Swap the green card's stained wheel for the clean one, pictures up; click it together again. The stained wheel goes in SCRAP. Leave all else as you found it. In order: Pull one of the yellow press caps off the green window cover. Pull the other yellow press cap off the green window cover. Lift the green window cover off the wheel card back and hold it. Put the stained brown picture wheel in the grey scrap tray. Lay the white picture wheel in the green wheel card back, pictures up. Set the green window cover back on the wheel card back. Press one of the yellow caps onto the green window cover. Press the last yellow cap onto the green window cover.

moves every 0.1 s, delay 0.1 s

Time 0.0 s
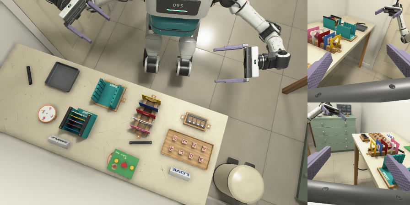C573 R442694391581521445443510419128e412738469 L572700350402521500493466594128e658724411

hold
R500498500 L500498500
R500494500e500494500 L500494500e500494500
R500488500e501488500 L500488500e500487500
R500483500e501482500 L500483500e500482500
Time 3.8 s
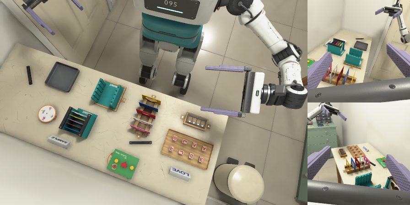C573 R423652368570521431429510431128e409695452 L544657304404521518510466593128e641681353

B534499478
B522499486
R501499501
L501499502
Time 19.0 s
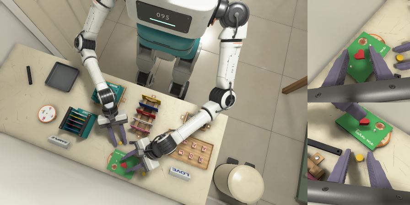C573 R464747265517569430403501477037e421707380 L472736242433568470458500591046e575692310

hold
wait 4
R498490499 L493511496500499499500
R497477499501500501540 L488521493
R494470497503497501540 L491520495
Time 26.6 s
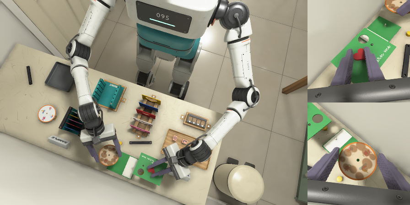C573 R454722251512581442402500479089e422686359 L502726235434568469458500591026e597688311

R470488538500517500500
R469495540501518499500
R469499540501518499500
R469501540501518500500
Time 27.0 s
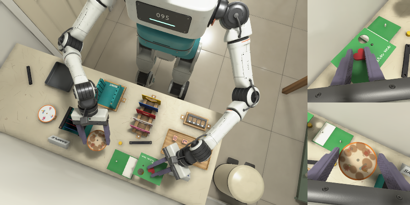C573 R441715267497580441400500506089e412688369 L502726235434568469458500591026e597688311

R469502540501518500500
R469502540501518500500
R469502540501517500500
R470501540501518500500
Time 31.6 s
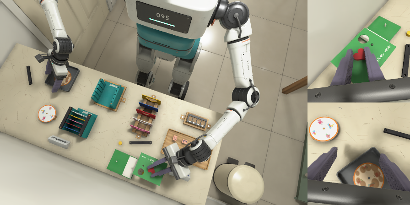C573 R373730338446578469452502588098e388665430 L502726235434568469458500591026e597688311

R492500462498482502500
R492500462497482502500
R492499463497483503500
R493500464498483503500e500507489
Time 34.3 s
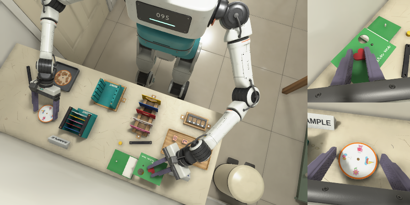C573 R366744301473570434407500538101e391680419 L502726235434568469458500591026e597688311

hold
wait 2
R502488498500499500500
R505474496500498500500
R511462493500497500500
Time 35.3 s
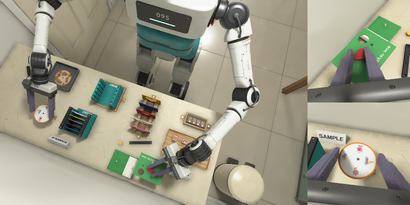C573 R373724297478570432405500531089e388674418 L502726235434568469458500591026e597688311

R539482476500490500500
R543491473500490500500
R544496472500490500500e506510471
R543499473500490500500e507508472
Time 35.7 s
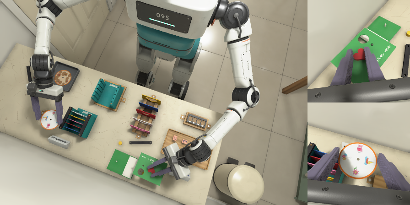C573 R390715287487570430402500517089e390678408 L502726235434569469458500591026e597688311

R543500473500489500500
R545500473499489499500
R545500473499490499500
R544500474500490500500
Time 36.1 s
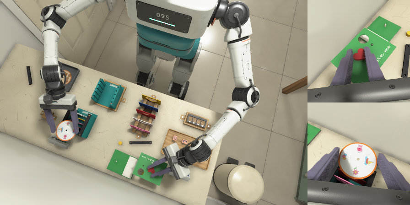C573 R410715275499570429400500501089e394682395 L502726235434568469458500591026e597688311

R543500474500489500500
R544500474500489500500
R544501474500490500500
R542504474499490500500
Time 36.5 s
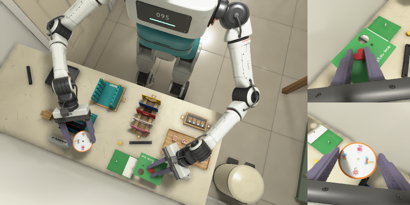C573 R430715263511570430401500485089e401684381 L502726235434569469458500591026e597688311

R540509475499491500500
R536516478500492500500
R532523481500492500500
R525530484499493500500
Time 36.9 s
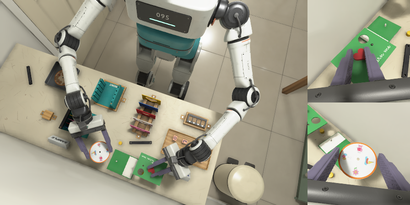C573 R448719252521570432404500471089e411686368 L502726235434569469458500591026e597688311

R519534488500495500500
R515533490500496499500
R513528492499497500500
R507517496
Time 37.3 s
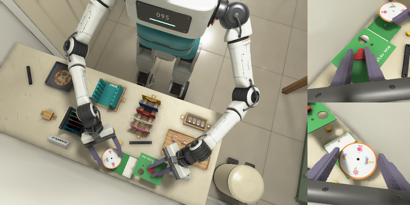C573 R458733246527570434407501462089e420690363 L502726235434568469458500591026e597688311

R501505499500500500500
hold
R500499500
hold
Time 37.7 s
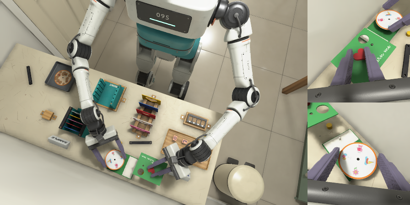C573 R460738245528570434408500461089e422691362 L502726235434568469458500591026e597688311

hold
R502507496
R503513493
R502514495
R501511498
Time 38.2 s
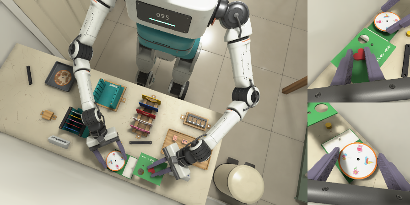C573 R460741244528570434408500461089e424691361 L502726235434568469458500591026e597688311

R500509500
R501508500
R500505500
hold
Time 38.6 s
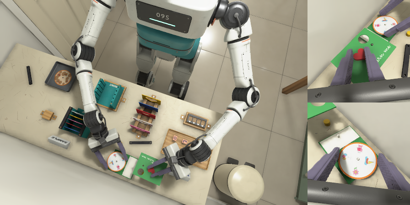C573 R461745243528570434408500461089e426693361 L502726235434568469458500591026e597688311

hold
R500500500500499500510
hold
hold
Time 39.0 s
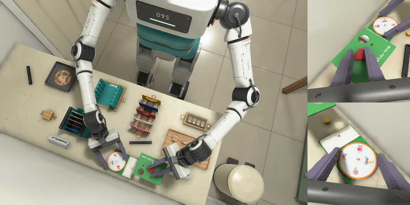C573 R461745243528570434408500461089e426693361 L502726235434568469458500591026e597688311

hold
R500493501
R499481502
R499475510500502500460
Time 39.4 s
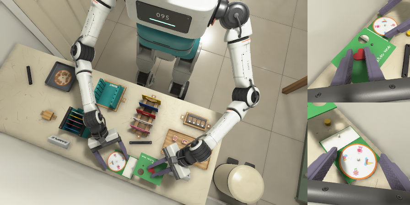C573 R461743243528570434408500460099e425692361 L502726235434568469458500591026e597688311

R500477524500504500460
R502487535500506500460 L493502501
R504499541500508500500 L479506501
R505507542500508500460 L469512500
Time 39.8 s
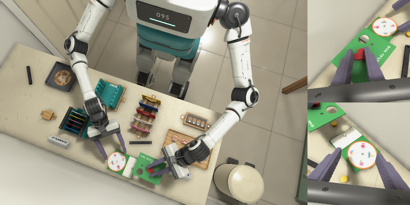C573 R461735255523570432405500468070e417693368 L499727236434568469458500591026e597688311

R505508539500508499479 L466518500
R504505527500506499500 L468520500
R502503512 L473519500
L482515500
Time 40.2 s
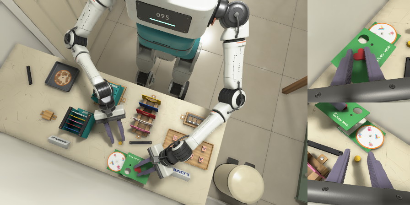C573 R462737269516569429403500478039e413699380 L485735236434569469458500591026e584690309

L493507500
L499501501
hold
hold
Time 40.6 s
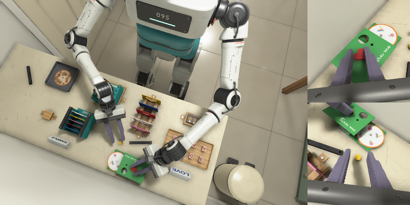C573 R463737269517569430403500477039e413699381 L482737236434568469458500591026e579691309

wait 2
R502511492 L486501504
R503522485 L471502508
R501522489 L469504509
R500515496 L476506508500499500500
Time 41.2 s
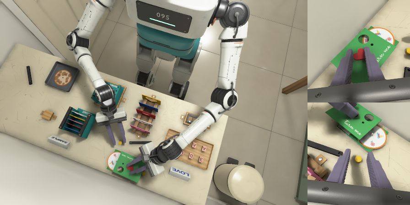C573 R463742266517569430403500477039e415701379 L475738237434568469458500591026e575691309

R500508499 L487508505
L496510501
L499510500
L500509500
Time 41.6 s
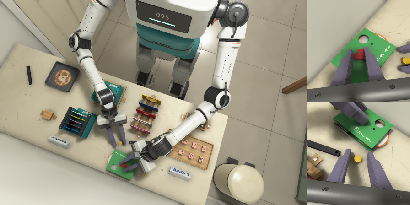C573 R463746265517569430403500477039e417702378 L469741239434569469457500590026e569692310

L500505500
hold
hold
R500500500501500500461
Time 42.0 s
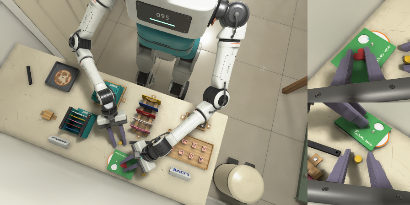C573 R463746265517569430403500477039e417702378 L469744239434568469457500590026e569692311

hold
hold
hold
hold
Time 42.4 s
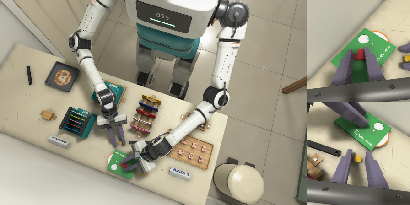C573 R463746265517570430403500477020e417702378 L469744239434568469457500590026e569692311

hold
hold
hold
L500500500500500500514
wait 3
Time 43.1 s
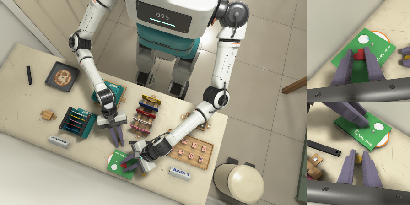C573 R463746265517570430403500477017e417702378 L469744239434568469457500590036e569692311

R500493500 L502493501
R500481500 L505481502
R498476495500498501500 L515477499500501500500e517498497
R495480487499493500500 L529485494500504500500
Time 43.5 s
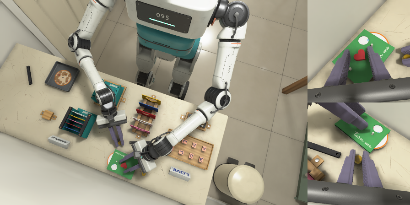C573 R463743265517570430403500477017e416701377 L470740240434568469457500590040e571692310

R491490480500489500500 L538495489500506499500
R489498475499487500500 L541501486500506499500
R489502476499488499500 L538503486501506500500
R491503479499490499500 L534505488501506500500
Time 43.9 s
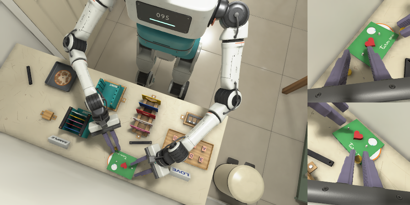C573 R460737256527569433407500463017e414694371 L485736236433569473463501593040e581690309

R494502485499492500500 L524502491500504500500
R497501494 L511501496
hold
hold
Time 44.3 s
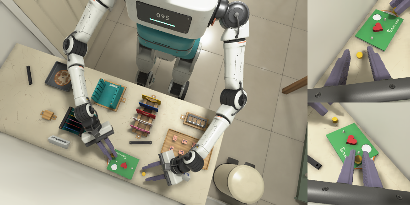C573 R457738250535569436412500453017e417691366 L496737232431569478469500595040e585689309

hold
hold
R500501501
hold
hold
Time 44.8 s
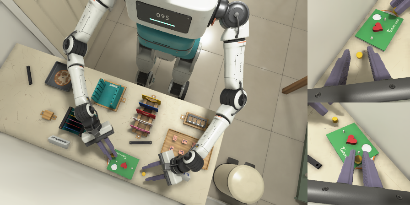C573 R457738250534569436412500453017e417691367 L496737232431569477469500595040e585689309

hold
R506501489 L493512497
R510504479 L486522494500500499500
R509507482 L489522495
